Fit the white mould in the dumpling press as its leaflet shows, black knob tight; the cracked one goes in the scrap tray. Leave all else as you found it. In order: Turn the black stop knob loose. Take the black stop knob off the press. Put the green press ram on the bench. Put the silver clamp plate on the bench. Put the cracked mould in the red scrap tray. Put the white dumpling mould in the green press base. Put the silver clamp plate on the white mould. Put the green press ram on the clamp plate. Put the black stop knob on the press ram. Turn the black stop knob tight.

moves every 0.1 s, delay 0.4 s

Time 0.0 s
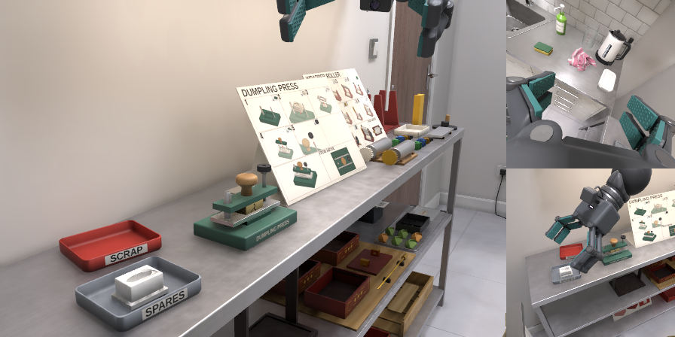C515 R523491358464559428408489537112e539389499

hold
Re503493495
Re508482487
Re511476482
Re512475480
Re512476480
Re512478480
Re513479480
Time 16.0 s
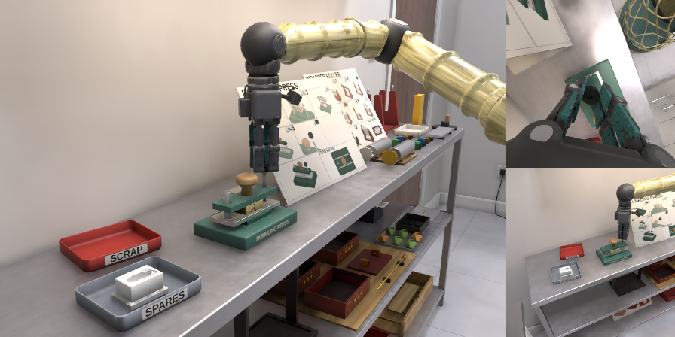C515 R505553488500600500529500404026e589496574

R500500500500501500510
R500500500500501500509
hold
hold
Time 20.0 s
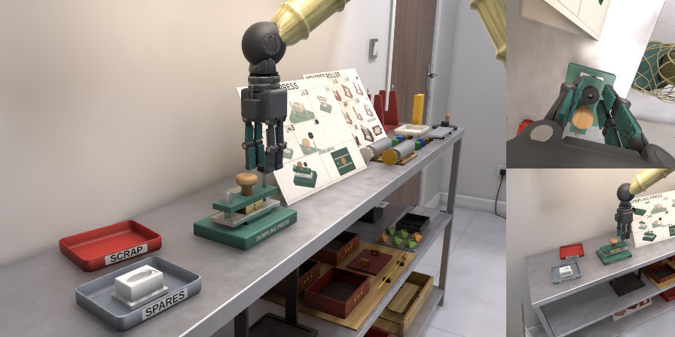C515 R505553488500600500579500438035e603433518

hold
R500500500500491500500
R500500500500470500500
R500500500499453500500
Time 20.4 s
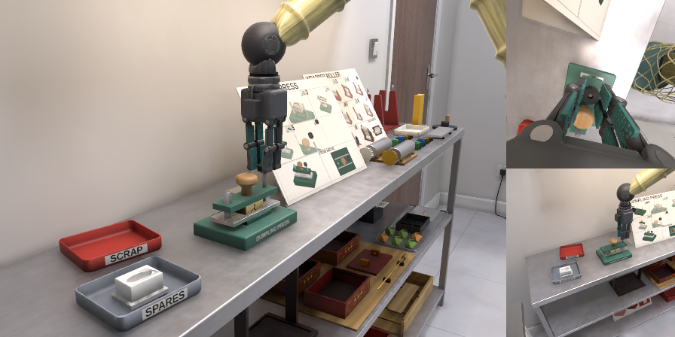C515 R505553487500600500579500439025e603433517

R500500500499446500500
R500500500499445500500
R500500500499445500500
R500500500499445500500
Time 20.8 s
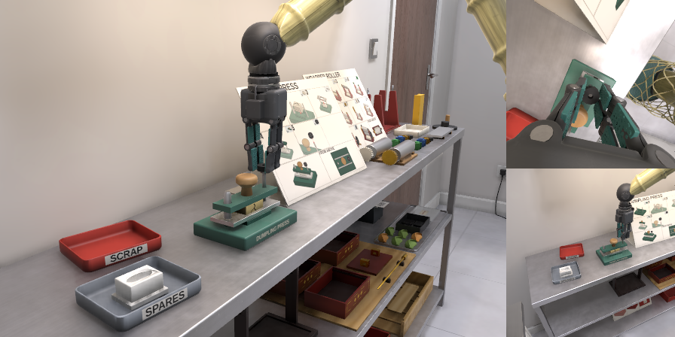C515 R505553487500600501594500465024e603436522

R500500500499445500500
R500500500499445499500
R500500500499445499500
R500500500499445500500
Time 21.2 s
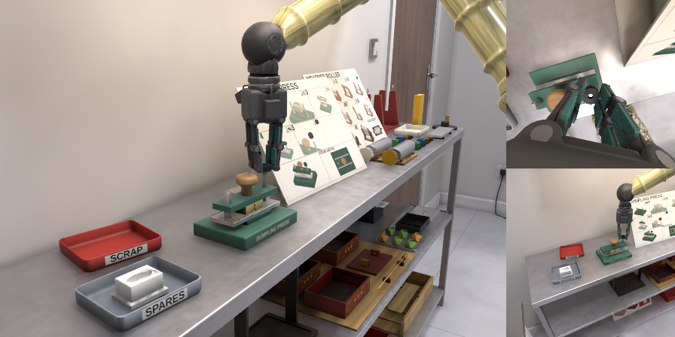C515 R505553487500600501589500546024e601447541

R500500500499445500500
R500500500499445500500
R500500500499446500500
R500500500499445500500
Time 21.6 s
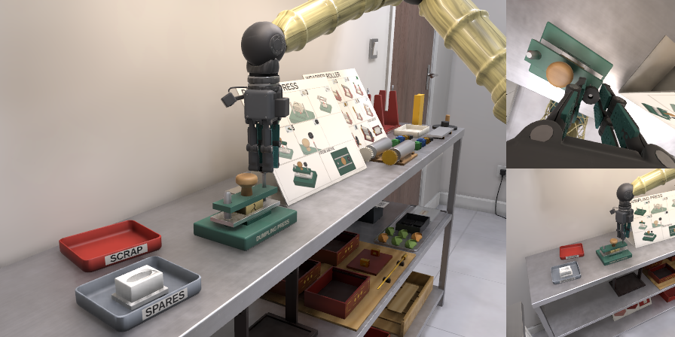C515 R505553487500600501526499597024e599460554

R500500500499446500500
R500500500499447499500
R500500500499448499500
R500500500499448500500
